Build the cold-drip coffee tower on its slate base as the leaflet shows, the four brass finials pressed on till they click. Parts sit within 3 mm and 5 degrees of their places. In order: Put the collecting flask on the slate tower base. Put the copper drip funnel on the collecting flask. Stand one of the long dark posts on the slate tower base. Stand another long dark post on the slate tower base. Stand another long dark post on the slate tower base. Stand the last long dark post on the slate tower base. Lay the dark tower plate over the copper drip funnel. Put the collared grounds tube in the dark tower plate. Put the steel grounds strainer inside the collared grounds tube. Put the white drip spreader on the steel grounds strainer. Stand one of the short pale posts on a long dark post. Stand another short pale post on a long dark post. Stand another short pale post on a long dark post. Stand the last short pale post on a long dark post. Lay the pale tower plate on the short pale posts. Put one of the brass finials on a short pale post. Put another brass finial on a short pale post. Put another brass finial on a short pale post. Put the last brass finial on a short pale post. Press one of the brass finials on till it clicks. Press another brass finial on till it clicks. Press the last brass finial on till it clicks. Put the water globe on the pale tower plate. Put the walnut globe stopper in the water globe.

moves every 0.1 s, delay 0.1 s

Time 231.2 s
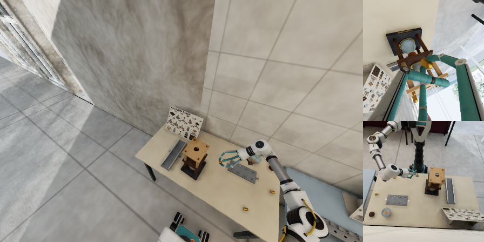C545 R572709356427568502435431467044t500553654i515507699m485506699e629665265

R467460541490517520500
R466461542489517521500
R466464541489518522500
R469479537487520523500
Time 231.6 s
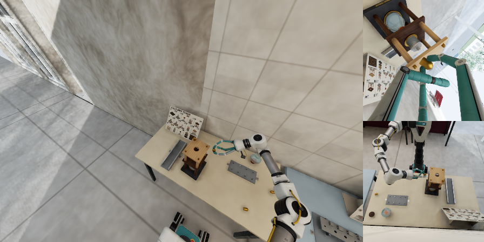C545 R560695371413549510450414490044t500553654i515507699m485506699e622668274

R473496531487520523500
R483514519490516519500
R491524508494511513500e501530490
R497520501
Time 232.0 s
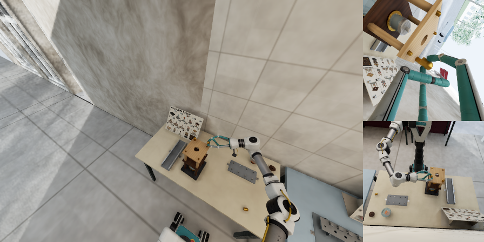C545 R553696380407531522471405510044t500553654i515507699m485506699e621679273

R498510499
R498502499500501501500
hold
hold
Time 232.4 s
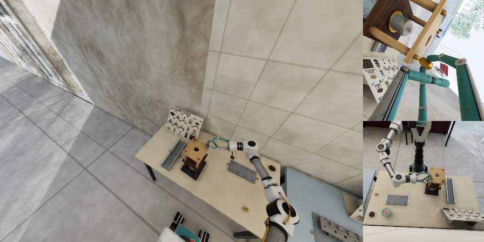C545 R553699380407528524474404511044t500553654i515507699m485506699e621681272

hold
hold
R498499499
R497499499
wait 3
R498498499500500499500
R498499500503500497500
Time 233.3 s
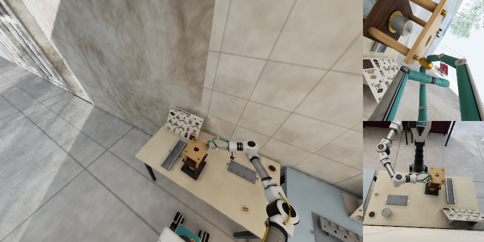C545 R553699380407528524474404511044t500553654i515507699m485506699e621681272

R498500500506500495500
R498502500
R498503500
R498505500
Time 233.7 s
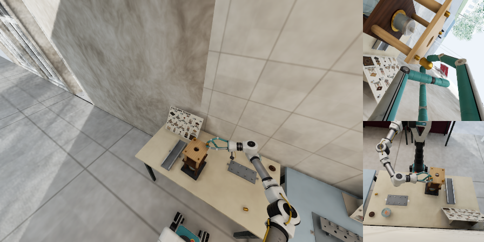C545 R553700380408531526470405506044t500553654i515507699m485506699e622681271

R498506499
R498506499
R498506499
R498505499
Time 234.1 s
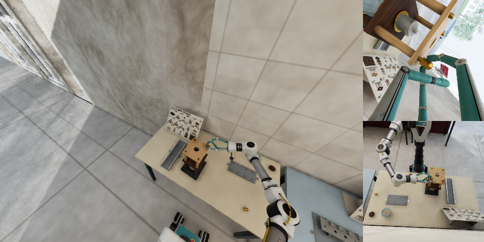C545 R553703380409531526469405506044t500553654i515507699m485506699e622682271

R498504499
hold
hold
R499499500
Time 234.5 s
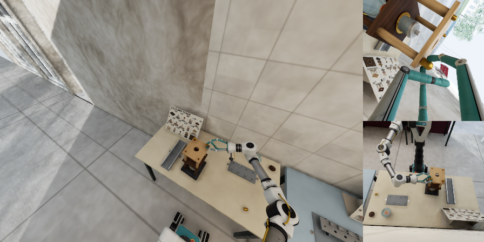C545 R553704380408531526470405506044t500553654i515508699m486507699e621682271

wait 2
Ri508504500m492504500
Ri507504500m493504500
Ri506504499m494504499
Ri505503500m495504500
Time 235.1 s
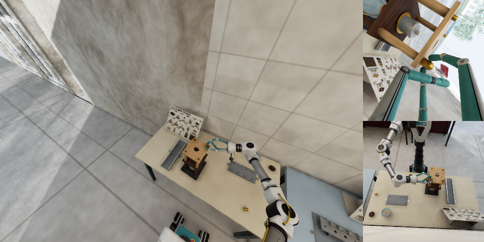C545 R553704380409531526469405506054t500553654i521511699m480510699e621682271

R498498499i502502500m497503500
hold
hold
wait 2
R498486500
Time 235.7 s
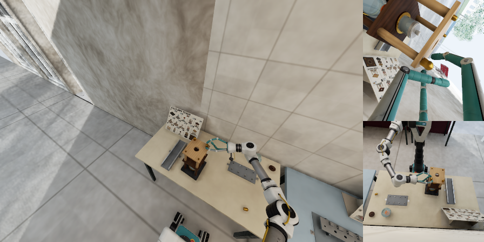C545 R553704380409531526469405506059t500553654i523513699m476513699e621682271

R499473499
R502462495500500498500
R506464488499499496500
R516484476499499495500
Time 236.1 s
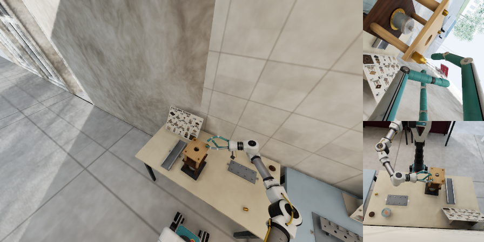C545 R554694379409533526468406506059t500553654i523513699m476513699e624677270

R527509464498499494500
R533529456498499494500
R535535454498499494500
R534537454498499494500
